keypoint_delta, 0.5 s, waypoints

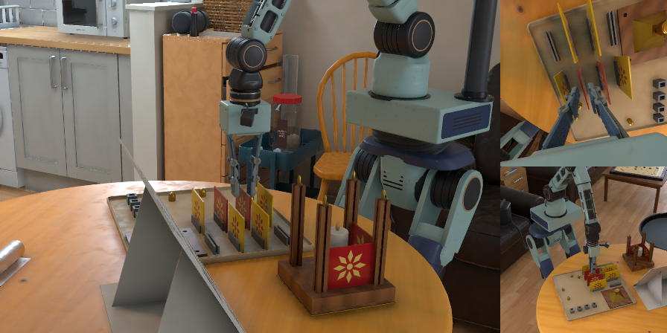R -5 445 1336, 0 100 0, -95 0 -32, 22. Base. Camera 535, 1 29 96, 100 -2 0

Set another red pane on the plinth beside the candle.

R500511500479501493520501507 B500500500
